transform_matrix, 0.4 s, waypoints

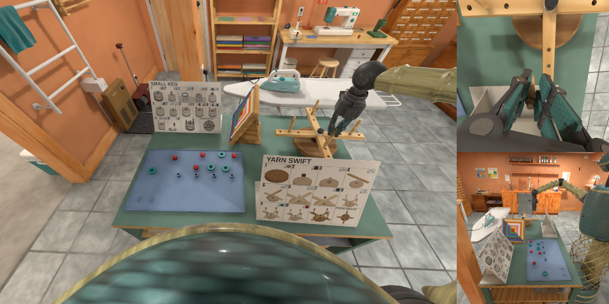R 690 -413 1066, 0 1 -100, -32 -95 0, 15. Base. Head 3 50. Camera 127 3 1563, 64 4 -77, 6 -100 0
matrix: 0.946 -0.325 -0.004 0.690 -0.325 -0.946 0.006 -0.413 -0.006 -0.005 -1.000 1.066; gripper: 0.015
base: 0.000 0.000 0.000
head: 0.057 0.875

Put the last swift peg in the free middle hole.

matrix: 0.940 -0.341 -0.004 0.698 -0.341 -0.940 -0.001 -0.466 -0.003 0.003 -1.000 1.026; gripper: 0.009
